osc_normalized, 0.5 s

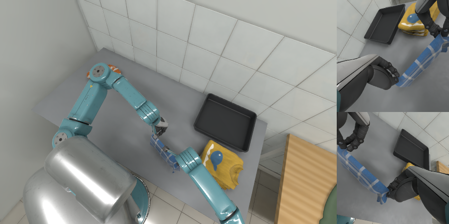R 428 -90 952, -37 0 -93, 92 9 -37, 0, tips 14 38 125, 22 50 126, 5 50 125. L 426 88 953, -38 0 -92, -92 9 38, 0, tips 16 -44 122, 25 -54 125, 4 -53 124. Base. Camera 259 -126 1692, 35 32 -88, 77 -64 7

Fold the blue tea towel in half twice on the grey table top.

[-0.006, -0.003, 0.000, 0.000, -0.007, -0.009, 1.00, 0.000, 0.000, 0.000, 0.000, 0.000, 0.000, 0.000, 0.000, 0.000, -0.002, -0.005, 0.004, 0.000, 0.000, 0.000, 1.00, 0.000, 0.000, 0.000, 0.000, 0.000, 0.000, 0.000, 0.000, 0.000, 0.000, 0.000, 0.000]
